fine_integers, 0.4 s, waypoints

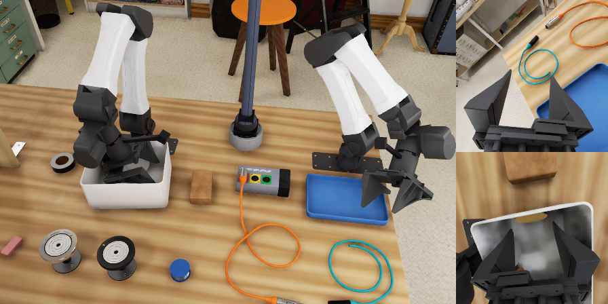R 217 -217 63, -6 34 -94, 99 16 0, 75. L 291 326 112, 83 -26 -49, -53 -64 -55, 75. Camera 862 57 811, -70 -9 -71, -13 99 0
21716,-21703,6305,-18564,-21717,-3210,7500,29119,32582,11221,-22558,12211,-14651,7500

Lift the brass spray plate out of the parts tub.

21244,-20137,4177,-18537,-21660,-3191,7500,29119,32582,11222,-22558,12211,-14651,7500
